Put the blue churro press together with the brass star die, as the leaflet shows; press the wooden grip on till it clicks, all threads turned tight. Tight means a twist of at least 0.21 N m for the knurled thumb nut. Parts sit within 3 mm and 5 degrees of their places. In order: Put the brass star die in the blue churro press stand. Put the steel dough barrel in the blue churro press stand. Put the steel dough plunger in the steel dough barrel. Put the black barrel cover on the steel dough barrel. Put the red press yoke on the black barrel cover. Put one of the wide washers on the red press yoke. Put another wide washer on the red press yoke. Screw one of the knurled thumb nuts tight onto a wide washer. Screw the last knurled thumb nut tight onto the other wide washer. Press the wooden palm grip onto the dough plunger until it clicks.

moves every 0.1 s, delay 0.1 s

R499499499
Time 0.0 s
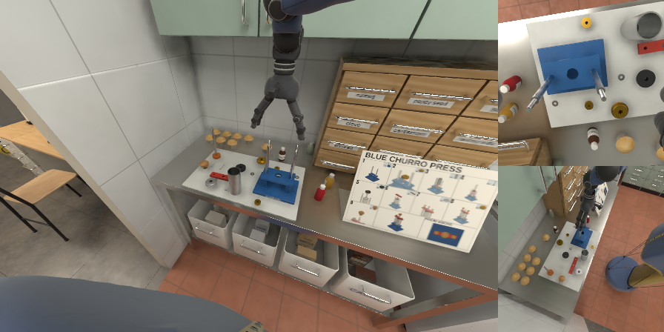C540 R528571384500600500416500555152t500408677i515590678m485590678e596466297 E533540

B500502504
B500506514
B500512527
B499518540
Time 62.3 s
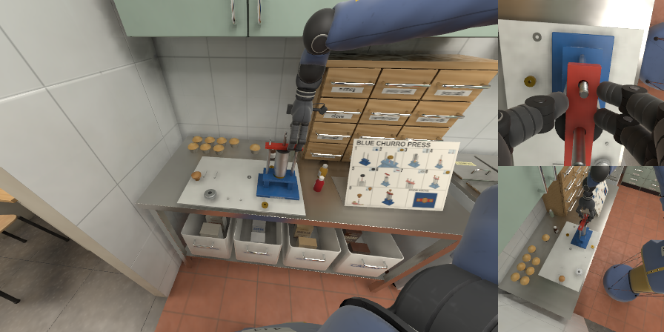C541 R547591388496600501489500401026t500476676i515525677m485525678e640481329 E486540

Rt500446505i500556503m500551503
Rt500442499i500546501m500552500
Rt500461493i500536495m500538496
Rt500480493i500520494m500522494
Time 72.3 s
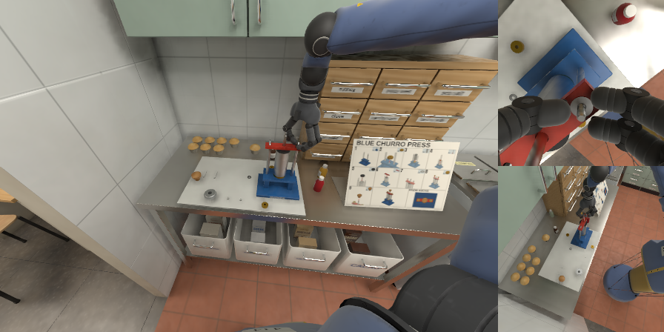C541 R552593387500600500561500421016t500479659i515518660m485518660e643487331 E486540

R499488499e500496496
R498476499500501500500t500497500i500503500m500503500e499490493
R491464500500504500500e493485495
R482457503500507500500e480471494
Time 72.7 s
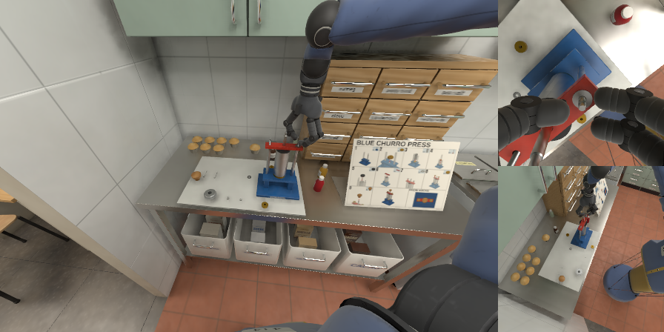C541 R550583387500600500559501419022t500477659i515521660m485521660e641482329 E486540

R469462507500510499500m500501500e466464498
R457471510500513499500e460471508
R450487509500515500500e461486519
R449502507500516500500e463496524
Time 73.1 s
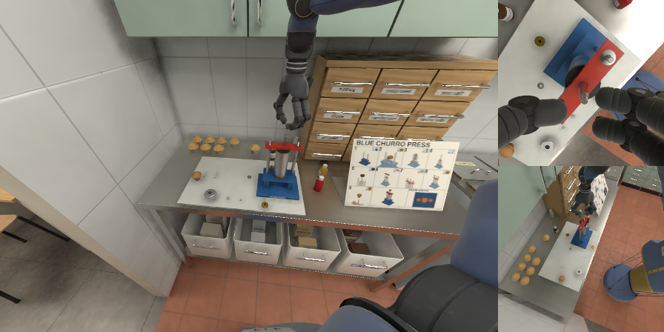C541 R534571392500600500542500409023t500476659i515522660m485522660e624469332 E486540

R453516505500515500500e466505527
R457524505501513501500e470511528
R461532507501512501500e473517529
R465538508501512501500e474521530
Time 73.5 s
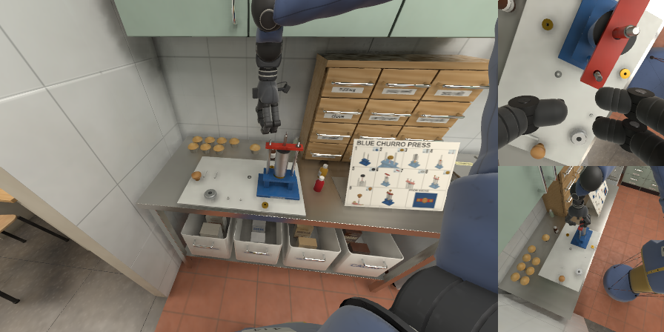C541 R516579394501600500524500403023t500476659i515522660m485522660e611470340 E486540

R471543510501511501500e479525529
R479544511501510501500e484529528
R487545510501509501500e492536527
R493544510501508501500
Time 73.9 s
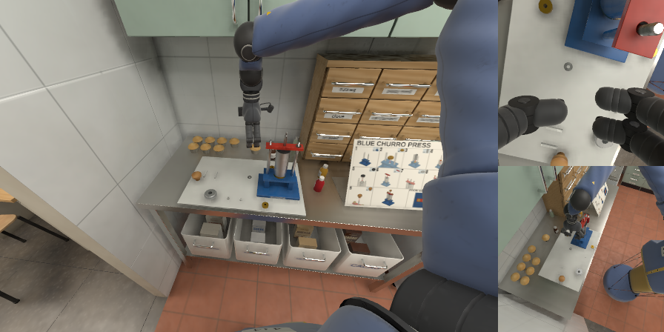C541 R504601400501600500506500400023t500476659i515522660m485522660e599483356 E486540

R497547510501508501500
R499550510501508501500
R500552508501507500500e496533519
R501553506501505500500e495532517
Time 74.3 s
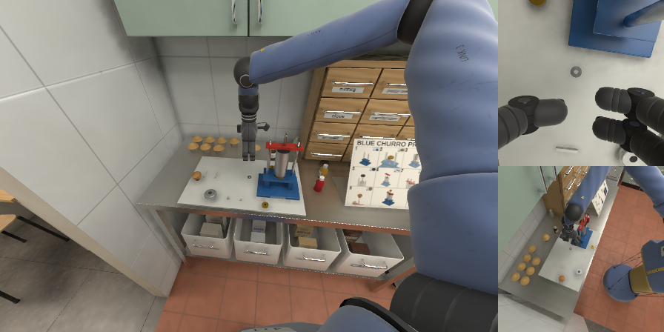C541 R503620404500600500495500400023t500476659i515522660m485522660e597493362 E486540

R500552504501504501500e497532515
R501550502501503501500
R501540500e501532512
R500528499e503528509
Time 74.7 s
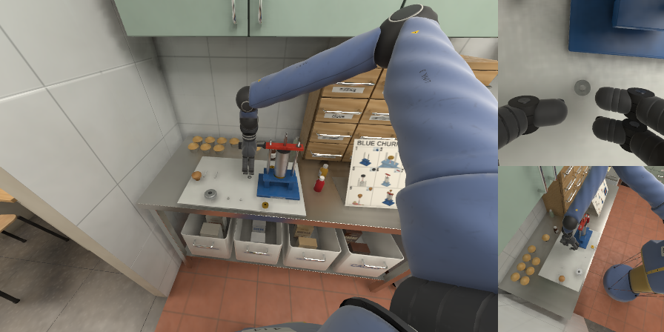C541 R503644406500600500490500401023t500476659i515522660m485522660e594510370 E486540

R500515498e503517505
Re502508502
hold
hold
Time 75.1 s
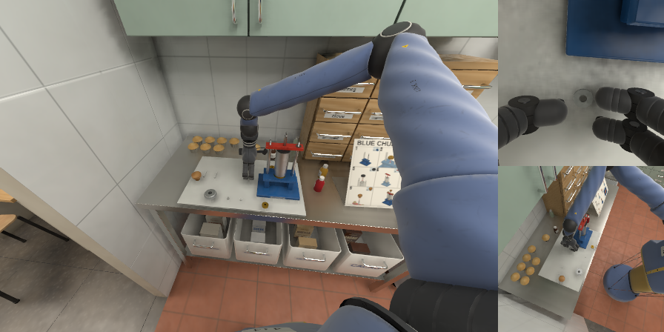C541 R503648406500600500490500401023t500476659i515522660m485522660e594513371 E486540

hold
R499506499t500502500i500498500m500498500
R499513498t500502499i500499499m500499499
R499514498t500504498i500497499m500497499
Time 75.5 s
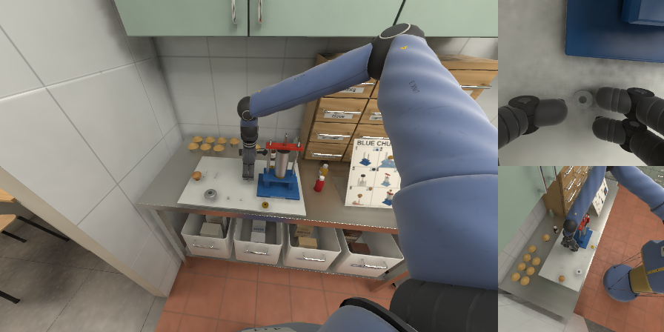C541 R503651406500600500490500401022t500477659i515521660m485521660e594514372 E486540

R499510498t500501500i500499500m500499500
R499505498t500502499i500498500m500498500
R500501498t500503501i500496501m500496501
hold
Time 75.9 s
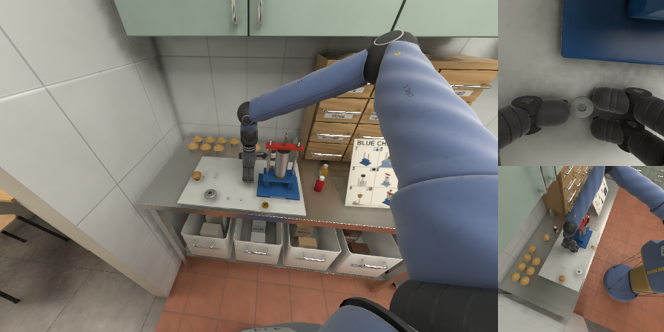C541 R503655406500600500490500401018t500479658i515519659m485519659e593517373 E486540

Rt500504501i500496501m500496501
R500501500t500504500i500495500m500495500
Ri500495500m500495500
Rt500504500i500495500m500495500
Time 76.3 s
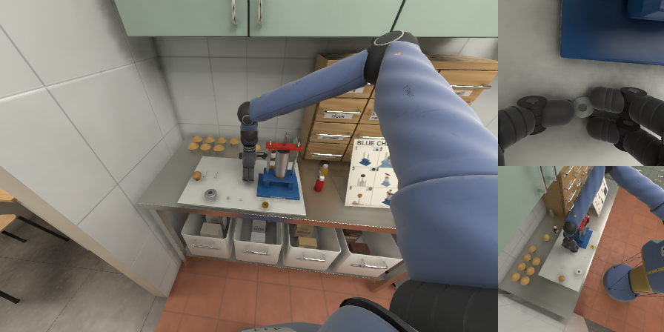C541 R503654406500600500490500401009t500484659i515515660m485515660e593517373 E486540

Rt500499500i500499500m500499500
R500498499t500501499i500498499m500498499
R500494499t500503497i500497498m500497498
R499490499t500504497i500497498m500497498
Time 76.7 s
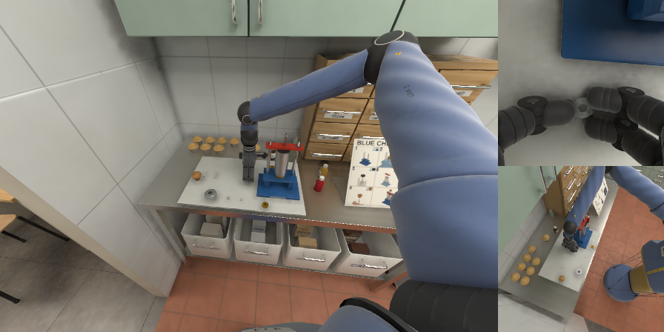C541 R503654406500600500490500401008t500483659i515514660m485514660e594517373 E486540

R499487498
R499486498t500505498i500496498m500496498
R499487499
R499492499
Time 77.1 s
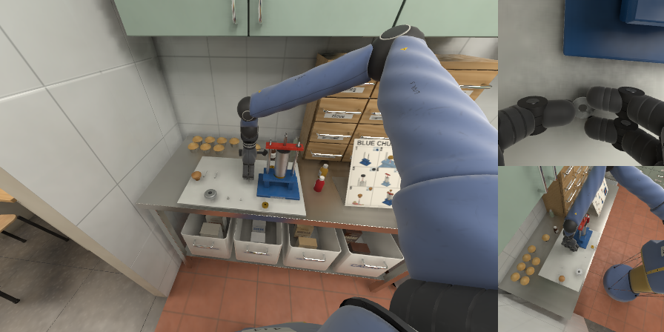C541 R503648406500600500490500401008t500483659i515514660m485514660e595514372 E486540

hold
hold
R499488499e499493498
R500476498
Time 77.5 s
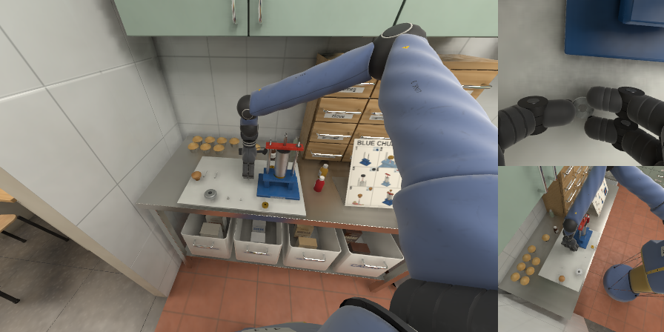C541 R503646406500600500490500401008t500484659i515514660m485514660e595512371 E486540

R500462496
R502454494
R503449492e508473487
R503448490e507473486
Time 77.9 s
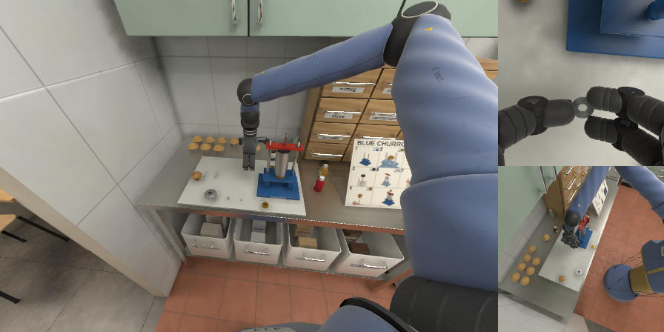C541 R504628404500600501490501401008t500484659i515514660m485514660e599502366 E486540

R503448489e508474485
R505448488e509475484
R505448487e509475483
R506449487e509476482
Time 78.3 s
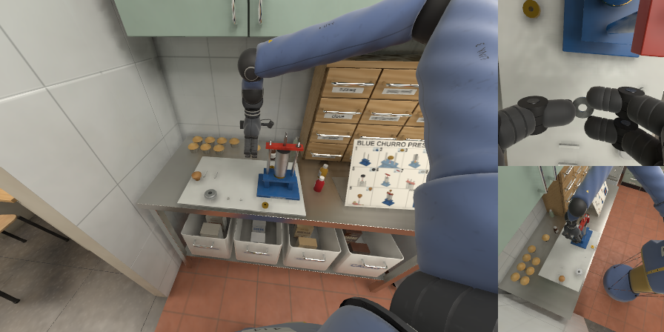C541 R507605399499600501490501401008t500484659i515514660m485514660e604490358 E486540

R511450486499500499500e512478481
R516452485e517481480
R525459486e524485479
R531469487e528490479
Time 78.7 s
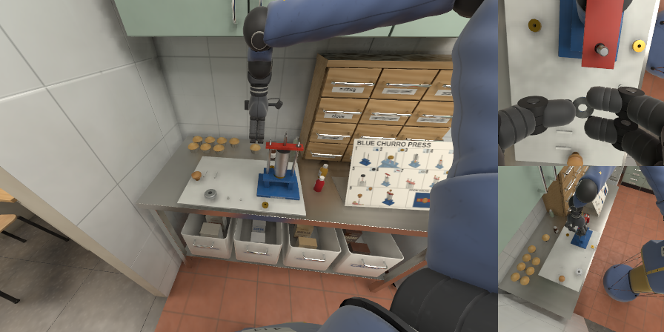C541 R513587394500600501490501401008t500484659i515514660m485514660e610482351 E486540

R529484489e523491480
R523498493e514490484
R512509496e507497494
R502513498e502505503
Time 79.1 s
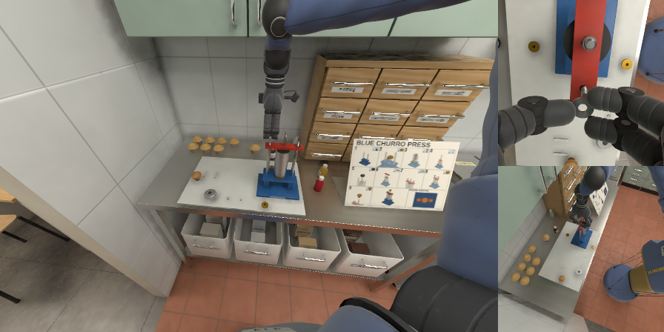C541 R524583391500600501490501400008t500484659i515514660m485514660e619477341 E486540

R499510499e501506504
hold
hold
hold
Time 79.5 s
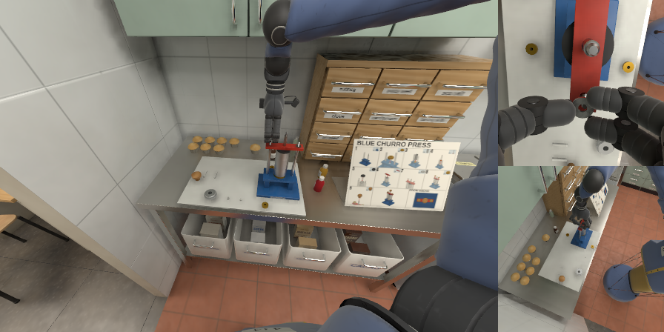C541 R525586391500600500490500401008t500484659i515514660m485514660e620478342 E486540

hold
hold
hold
R499499498
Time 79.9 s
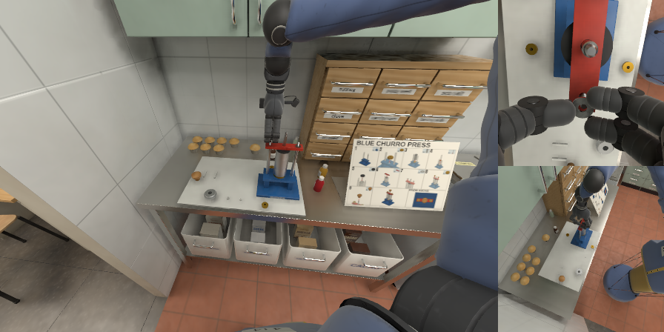C541 R525586391500600500490500401008t500484659i515514660m485514660e620478342 E486540

R499500498
R499503498
R499506498
R499509498
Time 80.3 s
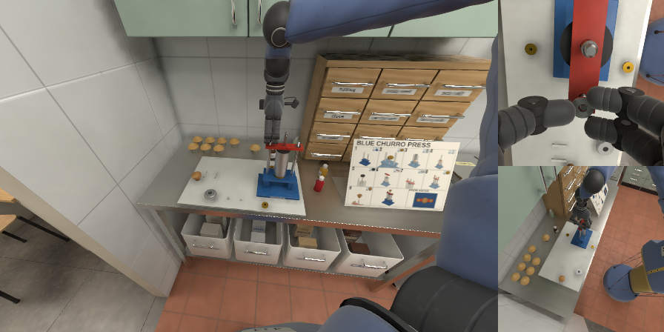C541 R525588391500600500490500401008t500484659i515514660m485514660e620478342 E486540

R499510498
R499510498
R499506498
hold
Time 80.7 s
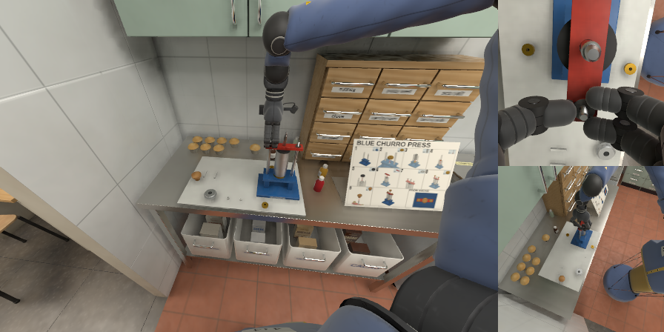C541 R524593390500600500490500401007t500484659i515513660m485513660e620481344 E486540

hold
R499499499
R499499499
Rt500502498i500498499m500498499
Rt500499500i500499500m500499500
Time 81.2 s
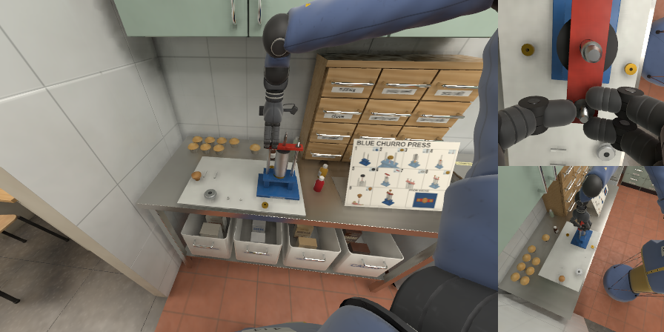C541 R524593390500600500490500401007t500484659i515513660m485513660e620481344 E486540

Rt500498500i500502500m500502500
Rt500497500i500503500m500503500
Rt500496500i500505500m500505500
hold
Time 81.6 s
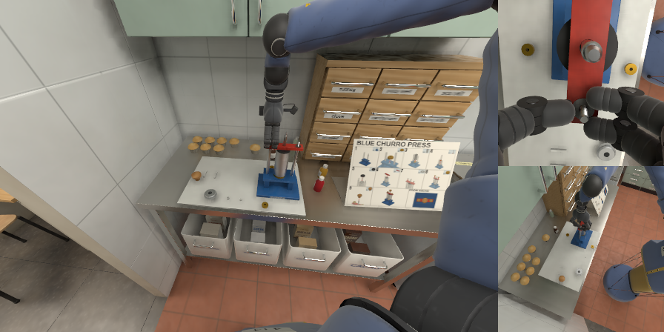C541 R524593390500600500490500401009t500482659i515514660m485514660e620481344 E486540

Ri500503500
hold
R499493498t500498500i500503500m500503500
R499485498i500502500
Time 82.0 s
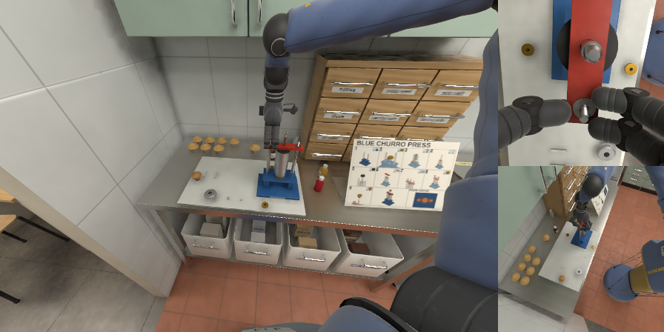C541 R525593390500600500490500401016t500480658i515518660m485518660e620481344 E486540

R496480497500497500500t500493500i500508500m500508500e498491494
R492482495500493500500t500491500i500509500m500509500e495490495
R484489491500487500500e490492500
R475500485500480500500t500496500i500504500
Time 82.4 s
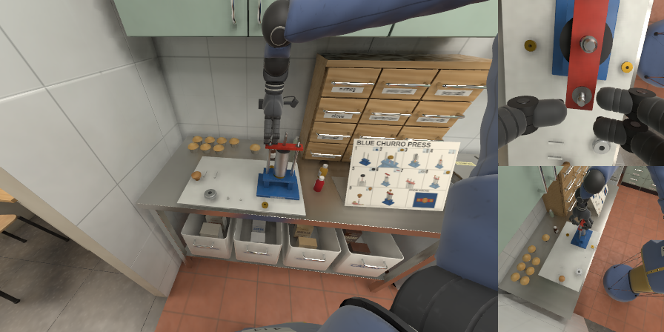C541 R523586390500600500495500400028t500474658i515525660m485524660e619477342 E486540

R474515479500476500500
R480528474500475500500
R488535471500476500500e495511511
R494538470499478501500e499514511
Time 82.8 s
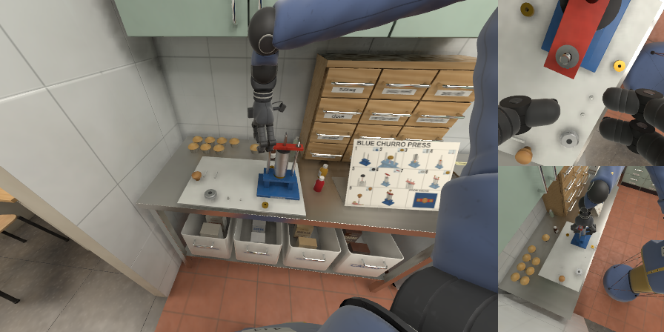C541 R514592382501600501529500404036t500470658i515528660m485528660e613477346 E486540

R497539470499480501500e501517512
R498540471500481501500e500519513
R499541473500480501500e499520513
R502542474500480500500e500522514
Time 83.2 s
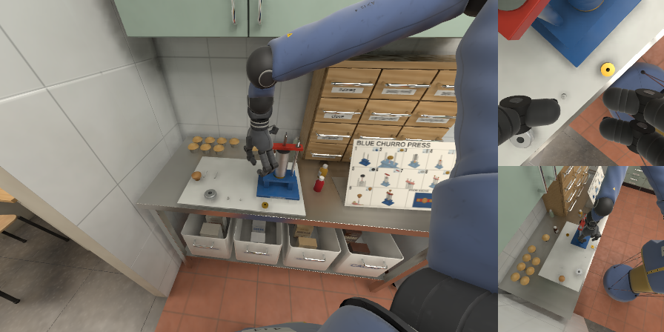C541 R512610369500600500558500419036t500470658i515528660m485528660e610483351 E486540

R508542478500479500500e503524513
R514542485500477501500e509526511
R517542491500479501500e512528510
R516541494500482500500e511530511
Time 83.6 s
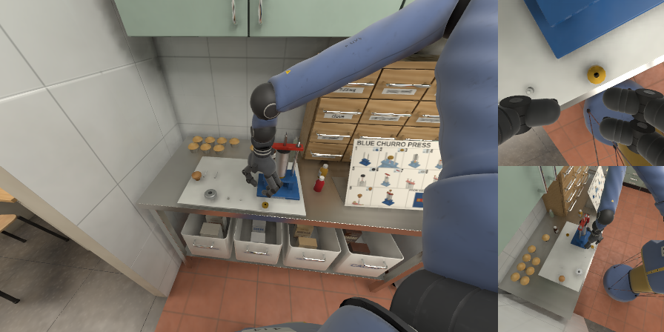C541 R516630360500600500582500442036t500470658i515528660m485528660e610492356 E486540

R511534497500487500500e509531510
R504524498500494500500e510532510
R500513498e509527508
R499505499
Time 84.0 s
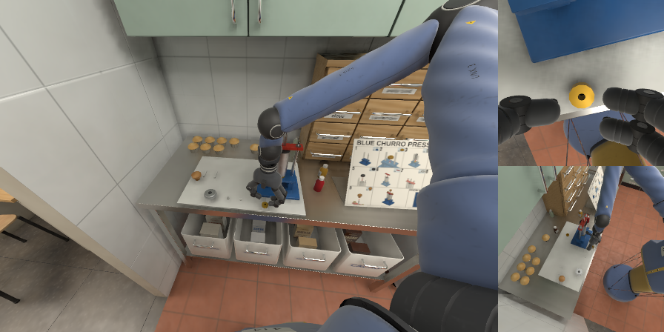C541 R520645359500600500591500460036t500470658i515528660m485528660e613504361 E486540

R499500499
hold
hold
R499508498t500502500i500498500m500498500e506518504
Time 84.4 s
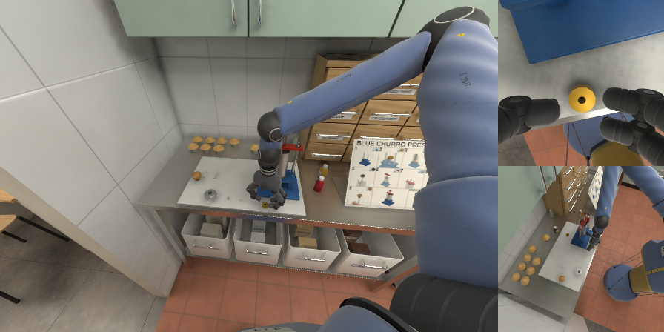C541 R520647359500600500591500459036t500470658i515528660m485528660e614508362 E486540

R499517498t500507500i500496500m500496500e508532508
R499518498i500495500m500495500e505528507
R499513498i500495500m500495500
R499506498i500495500m500495500
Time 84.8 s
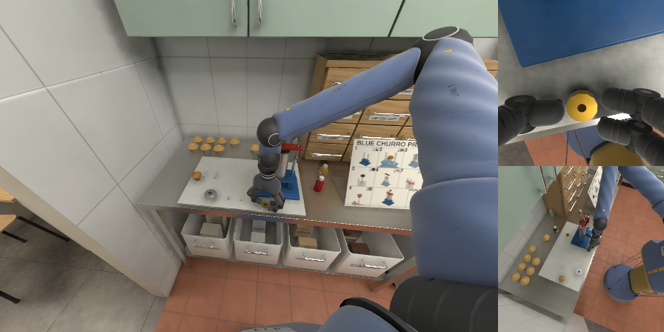C541 R520652359500600500591500459028t500475658i515525660m485525660e615516365 E486540

Rt500496500i500495500m500495500
Rt500496500i500495500m500495500
Ri500500499m500495500
R499499499i500501500m500495500
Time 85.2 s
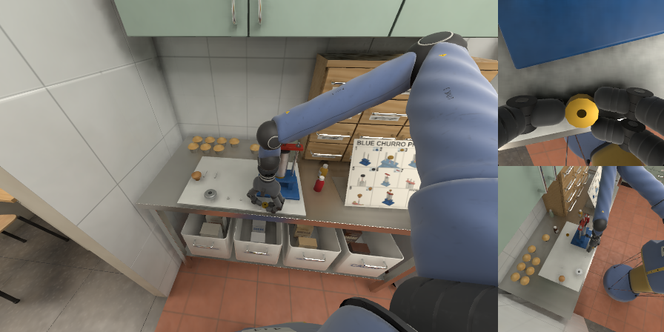C541 R520654359500600500591500459024t500474659i515520660m485520660e615518366 E486540

Ri500502500m500495500
Rt500502500i500500501m500501500
Rt500506499i500497499m500499499
Rt500508497i500495498m500497498
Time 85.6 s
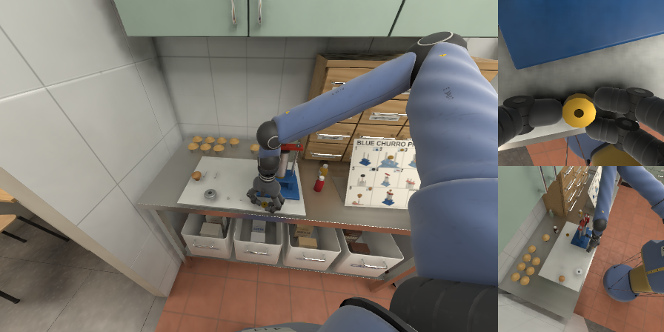C541 R520654359500600500591500459023t500473659i515521660m485515660e614518365 E486540

Rt500506498m500497499
hold
Rt500504499i500496499m500496499
R499497499t500505498m500495498
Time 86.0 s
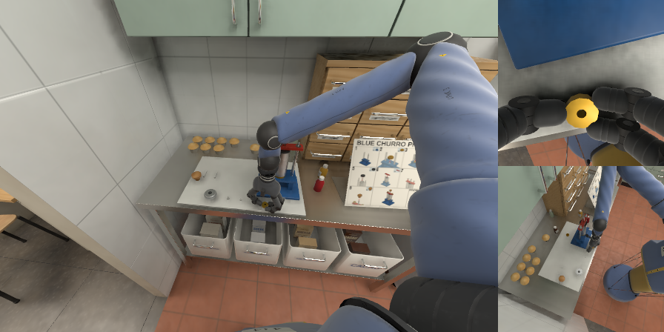C541 R520654359500600500591500459018t500477658i515519659m485516660e614518366 E486540

R499492499
R499485499t500507497i500494498m500494497
R499474499500501500500
R499464499500502500500m500493497e509478488
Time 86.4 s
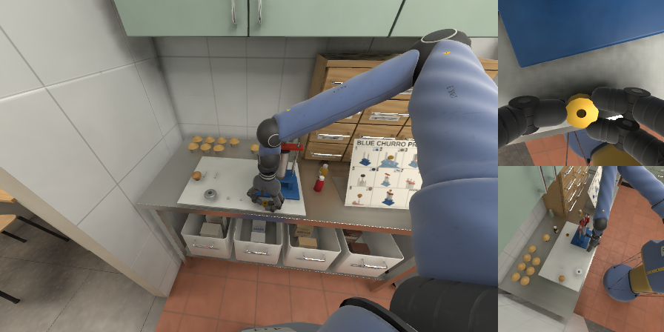C541 R520651359500600500591500459018t500477658i515518660m485516660e615516364 E486540

R498455500500504500500t500508497i500494498
R496449501500506500500i500493497
R496447504500508499500t500509496m500492497e508472484
R497448509499509499500m500492496e507472483
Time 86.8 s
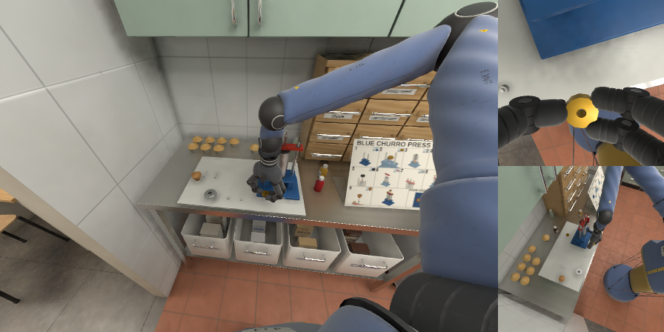C541 R519633359499600501589501454017t500477658i515518660m485515660e619505358 E486540

R498449514499509500500e508475482
R500450518500509500500
R502451521500509499500
R503452523500509499500
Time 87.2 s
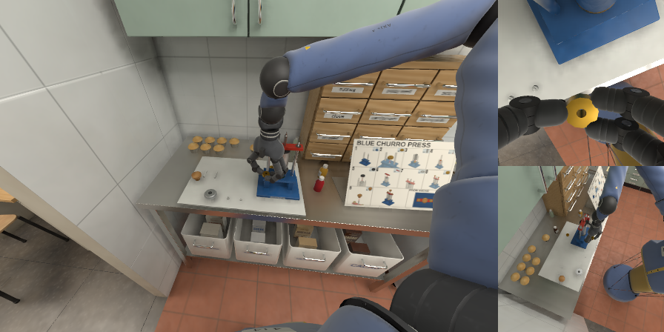C541 R520608367499600501580501441016t500477658i515518660m485515660e623491349 E486540

R503453525500509499500e503482487
R504456526500510499500e500480487
R506461529500511499500e494470482
R506468532500511500500e488462479
